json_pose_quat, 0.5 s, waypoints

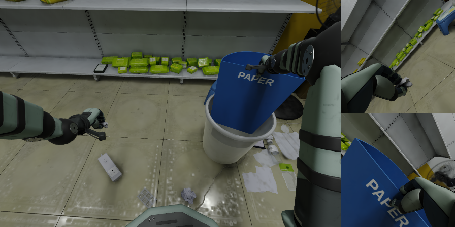R 636 -434 592, 30 -11 -95, 85 -42 32, 0, tips 12 30 104, 18 41 105, 2 41 102, -10 40 102. L 520 228 481, 25 -2 -97, -96 7 -25, 8, tips 13 -29 104, 17 -50 105, 3 -48 106, -11 -45 103. Base. Head -6 48. Camera 132 -9 946, 66 -7 -74, -10 -99 0
{"right": {"position": [0.636, -0.434, 0.592], "rotation": [0.131, 0.837, 0.521, 0.100], "gripper": 0.000, "thumb": [0.012, 0.030, 0.104], "index": [0.018, 0.041, 0.105], "middle": [0.002, 0.041, 0.102], "ring": [-0.010, 0.040, 0.102]}, "left": {"position": [0.520, 0.228, 0.481], "rotation": [0.088, -0.674, 0.728, -0.093], "gripper": 0.008, "thumb": [0.013, -0.029, 0.104], "index": [0.017, -0.050, 0.105], "middle": [0.003, -0.048, 0.106], "ring": [-0.011, -0.045, 0.103]}, "base": [0.000, 0.000, 0.000], "head": [-0.103, 0.836]}

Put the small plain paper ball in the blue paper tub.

{"right": {"position": [0.633, -0.431, 0.470], "rotation": [0.133, 0.837, 0.521, 0.103], "thumb": [0.015, 0.064, 0.085], "index": [0.015, 0.022, 0.095], "middle": [0.004, 0.034, 0.097], "ring": [-0.009, 0.035, 0.099]}, "left": {"gripper": 0.006, "thumb": [0.012, -0.029, 0.104], "middle": [0.003, -0.047, 0.105], "ring": [-0.010, -0.045, 0.102]}, "head": [-0.105, 0.837]}
